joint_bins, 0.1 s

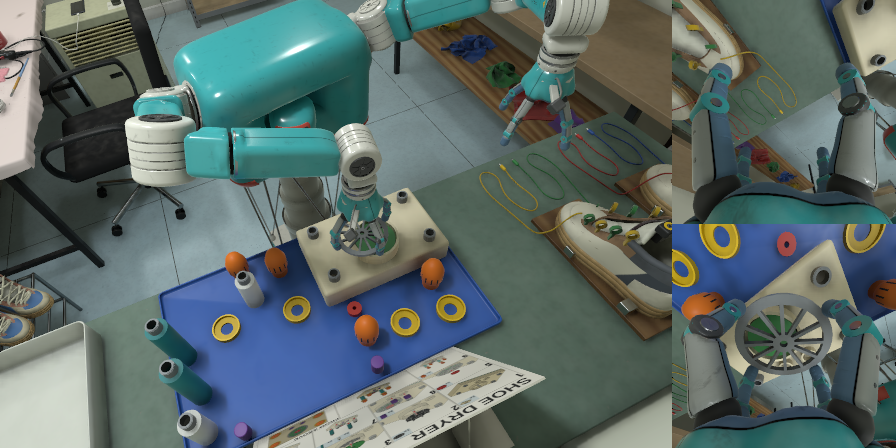R joints 116 38 -97 92 -63 74 70, 454 -60 961, 0 0 -100, -100 -1 0, 102, tips 0 -59 123, 58 0 123, 0 56 123, -57 0 123. L joints 106 63 -77 77 -71 104 -52, 521 298 1085, 0 0 -100, 0 -100 0, 126, tips 0 73 123, 73 0 123, 0 -73 123, -73 0 123. Torso joints 366. Base. Camera 867 -316 1631, -54 27 -80, 54 84 -9

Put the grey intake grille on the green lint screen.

126 122 127 127 126 125 132 198 128 128 128 128 128 128 128 128 128 128 128 128 128 128 128 128 128 128 128 255 128 128 128 128 128 128 128 128 128 128 128 128 128 128 128 128
